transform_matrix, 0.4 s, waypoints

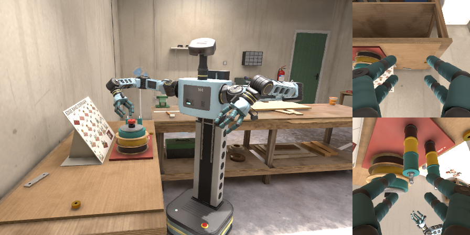R 389 -328 1004, 7 66 -74, -99 11 0, 46, tips 19 -31 131, 19 31 131, -19 30 131, -19 -31 131. L 434 333 1069, 47 -47 -75, 71 70 0, 46, tips 19 31 131, 19 -31 131, -19 -31 131, -19 31 131. Base. Camera 1209 685 1322, -77 -59 -26, -61 79 2
right matrix: -0.085 -0.994 0.073 0.389 -0.739 0.112 0.665 -0.328 -0.669 0.003 -0.743 1.004; gripper: 0.046; thumb: 0.019 -0.031 0.131; index: 0.019 0.031 0.131; middle: -0.019 0.030 0.131; ring: -0.019 -0.031 0.131
left matrix: -0.525 0.710 0.470 0.434 0.529 0.705 -0.473 0.333 -0.667 0.000 -0.745 1.069; gripper: 0.046; thumb: 0.019 0.031 0.131; index: 0.019 -0.031 0.131; middle: -0.019 -0.031 0.131; ring: -0.019 0.031 0.131
base: 0.000 0.000 0.000

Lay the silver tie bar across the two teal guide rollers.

right matrix: -0.085 -0.994 0.070 0.388 -0.738 0.110 0.665 -0.333 -0.669 0.005 -0.743 1.024; middle: -0.019 0.030 0.130
left matrix: -0.525 0.709 0.470 0.434 0.528 0.705 -0.474 0.333 -0.667 -0.001 -0.745 1.069; thumb: 0.019 0.032 0.131; middle: -0.019 -0.030 0.131
